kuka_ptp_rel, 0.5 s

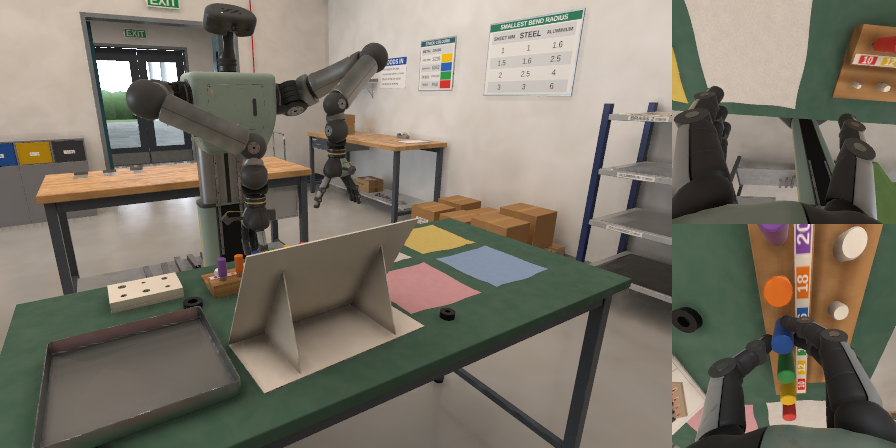R joints 93 18 -117 94 -65 1 -16, 513 -88 93, 0 -2 -100, -100 -1 0, 17, tips 0 -19 145, 23 5 146, 0 16 147, -23 78 145. L joints 124 40 -138 126 -56 7 -102, 427 229 195, 0 0 -100, 0 -100 0, 126, tips 0 76 145, 23 -74 147, 0 -74 147, -23 -74 147. Torso joints 828. Base. Camera 1600 -456 537, -82 48 -30, 50 86 0

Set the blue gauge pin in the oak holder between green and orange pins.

R: PTP_REL {A1 -0.21, A2 -0.07, A3 -0.11, A4 -0.26, A5 0.16, A6 -0.09, A7 -0.17}
R: GRIP(19.6)
R: SET_thumb({thumb_x 0.0, thumb_y -15.6, thumb_z 6.2})
R: SET_index({index_x 0.0, index_y 16.3, index_z 6.3})
R: SET_middle({middle_x 0.0, middle_y 17.8, middle_z 6.8})
